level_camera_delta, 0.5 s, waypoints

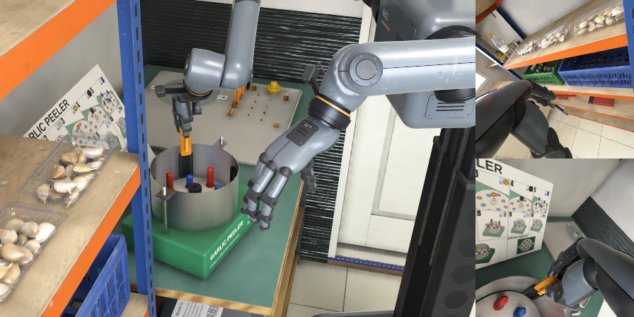R -98 727 1248, 0 100 0, -30 0 96, 9, tips 17 34 123, 25 59 125, 6 60 124, -14 43 56. L 87 573 783, 0 100 1, 81 -1 59, 96, tips 17 13 122, 29 -106 123, 6 -107 125, -18 -107 121. Base. Camera 958, 2 54 84, 100 -3 0

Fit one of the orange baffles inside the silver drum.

R501515500500500500491t505532484i498481492m500485492r500500500 L500500500 B500500500
